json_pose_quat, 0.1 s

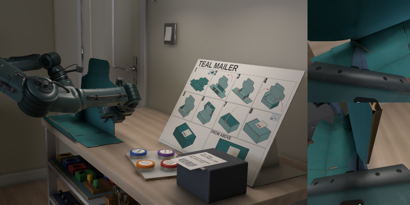R 578 -100 900, 1 85 -52, 100 -1 0, 2. L 536 100 901, 35 -29 -89, -54 -84 6, 0. Base. Camera 43 -1301 1204, 51 84 -18, 86 -52 1
{"right": {"position": [0.578, -0.100, 0.900], "rotation": [0.343, -0.619, -0.615, -0.347], "gripper": 0.002}, "left": {"position": [0.536, 0.100, 0.901], "rotation": [0.092, 0.935, -0.269, 0.212], "gripper": 0.000}, "base": [0.000, 0.000, 0.000]}

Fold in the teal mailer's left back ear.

{"right": {"position": [0.579, -0.100, 0.898], "rotation": [0.339, -0.621, -0.615, -0.349], "gripper": 0.000}, "left": {"position": [0.549, 0.082, 0.902], "rotation": [0.056, 0.955, -0.211, 0.201]}}
